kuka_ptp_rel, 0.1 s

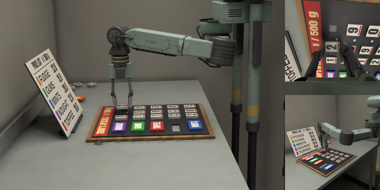R joints -88 94 80 109 83 99 68, 616 253 58, -1 -1 -100, -100 1 1, 41. Torso joints 619. Base. Camera 594 1932 485, -3 -97 -23, -100 4 -4

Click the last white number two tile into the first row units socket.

PTP_REL {A1 -0.24, A2 -0.19, A3 0.27, A4 -0.44, A5 0.34, A6 -0.12, A7 1.30}
GRIP(33.0)
